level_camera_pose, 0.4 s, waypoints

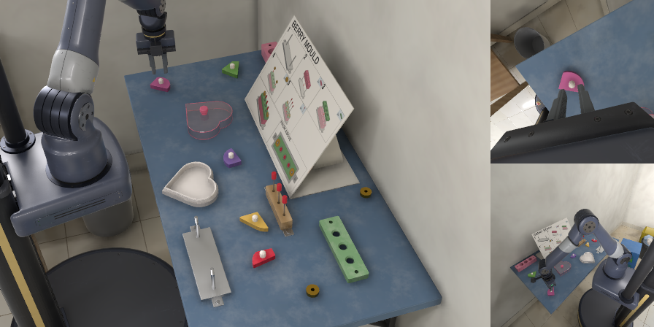R -289 1198 1636, 0 100 -1, 99 0 12, 24. Base. Camera 2063, -2 70 71, 100 3 0
R428799659500600499599500512024 B500500500

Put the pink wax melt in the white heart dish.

R428808659500600499599500512024
